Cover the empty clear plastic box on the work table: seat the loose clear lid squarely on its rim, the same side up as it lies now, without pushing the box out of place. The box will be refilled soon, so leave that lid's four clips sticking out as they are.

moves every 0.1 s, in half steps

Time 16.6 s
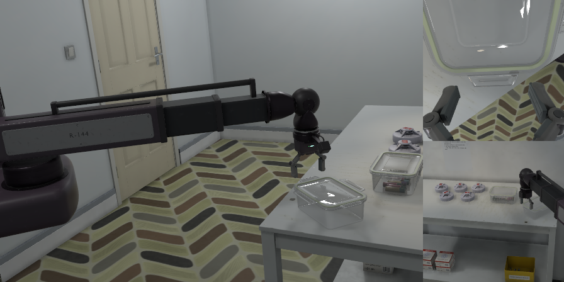C517 R551626562500600500406500465070e526577561

hold
hold
hold
R510500474
R519500448
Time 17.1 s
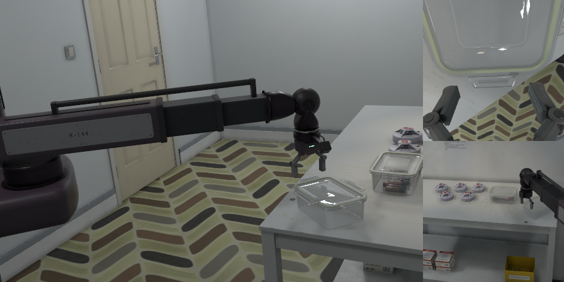C517 R552626560500600500406500465070e527577559

R529500425
R531500415
R527500426
R518500449
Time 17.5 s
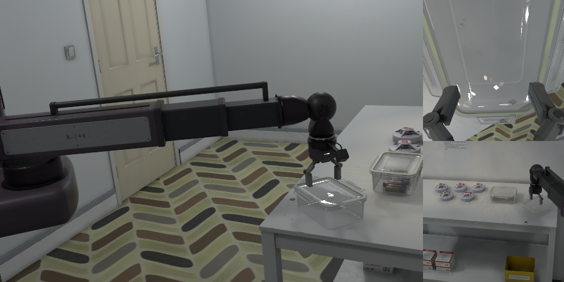C517 R558626544500600500406500465070e533577544

R508500475
R502500493
hold
hold
R501504502
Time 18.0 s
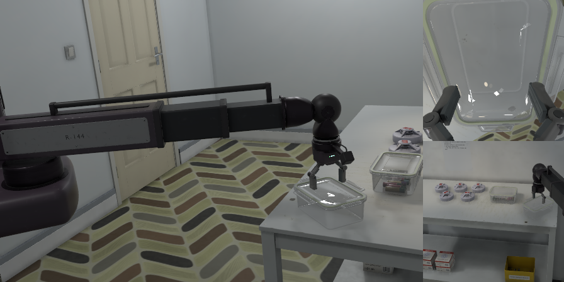C517 R559626540500600500406500465070e534577542

R501516502e501516502
R500528500e500528500
R500530500e500530500
R500518500e500518500
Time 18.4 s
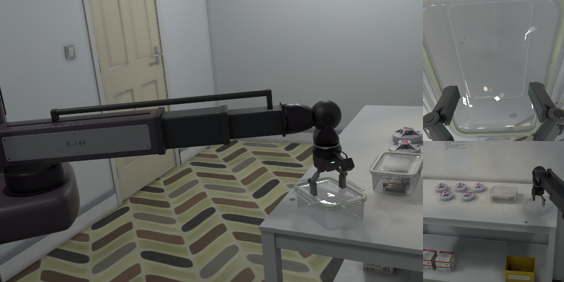C517 R559631540500600500406500465070e534582542

hold
hold
hold
hold
R502498499e500494500
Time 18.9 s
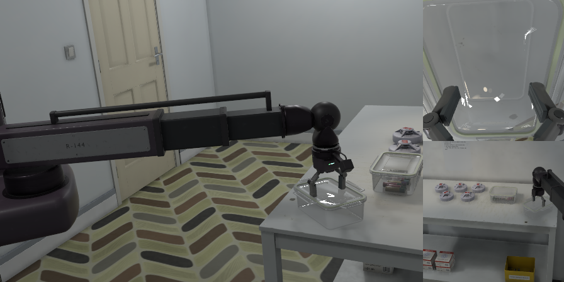C517 R559631540501600500406501465070e534582542

R502484499e500482500
R502466499e500466500
R498448501e500456500
R498440501e500454500
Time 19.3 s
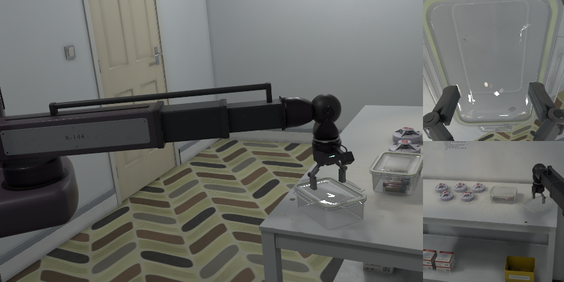C517 R559625540500600500406500465070e534576542

R501444502e500456500
R500442500e500456500
R500444500e502456499
R500452500e502458499
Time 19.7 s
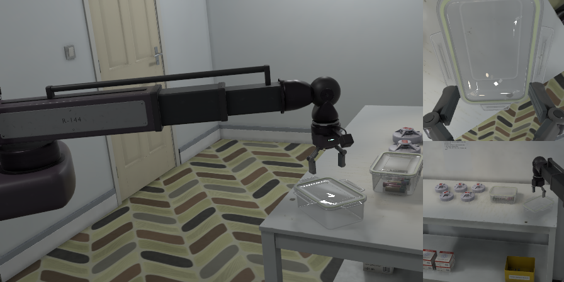C517 R559614540500600500406500465070e534566542

R500468500e502468499
R500488500
hold
hold
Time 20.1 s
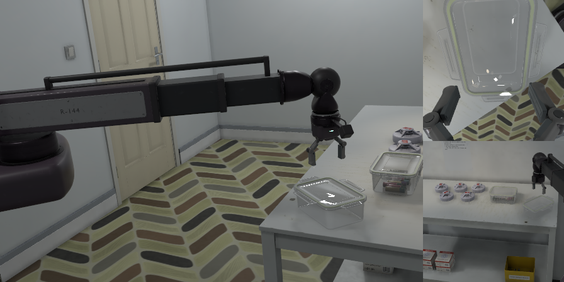C517 R559610540500600500406500465070e534562542

hold
hold
hold
hold
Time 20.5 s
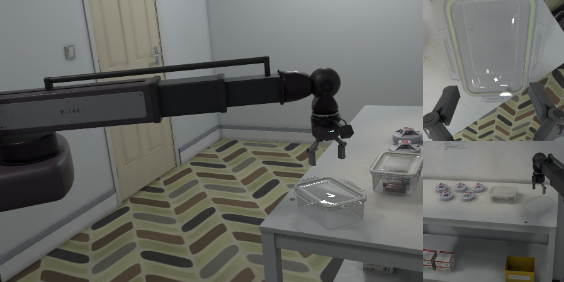C517 R559610540500600500406500465070e534562542

hold
hold
hold
hold
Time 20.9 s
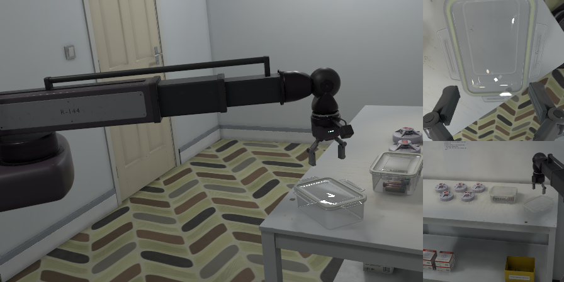C517 R559610540500600500406500465070e534562542

done
